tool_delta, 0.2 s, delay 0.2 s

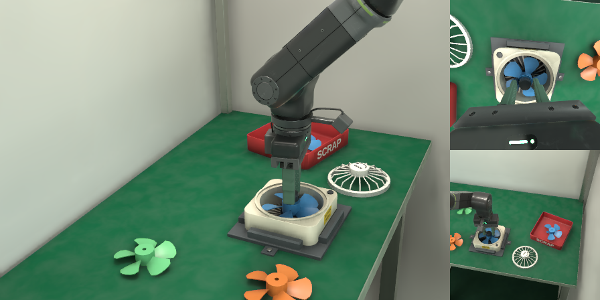R 95 517 891, 0 100 0, -31 0 -95, 34. Camera 584, -2 43 90, 100 5 0

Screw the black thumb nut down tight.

R500501500501500441500
